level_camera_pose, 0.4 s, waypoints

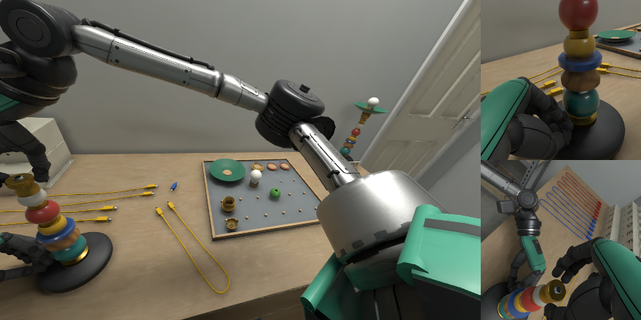R -309 216 203, 1 100 1, -95 1 -31, 33, tips 14 22 125, 24 70 125, 6 71 125, -10 40 63, -21 39 56. L -348 433 174, 57 79 22, -1 27 -96, 0, tips 14 -42 123, 22 -51 126, 4 -52 125, -12 -49 120, -28 -53 109. Base. Head -41 24. Camera 473, 8 55 83, 99 -15 0
R423554301501600501405501469033t500500500i500500500m500500500r500500500l500500500 L413608293557579522499527404000t500500500i500500500m500500500r500500500l500500500 B500500500 E500500

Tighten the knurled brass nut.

R422554301500600500456500410033i500499500r500500502l500500502 L413610293558579521499526403000t501497500i499503499r499497502 E504499
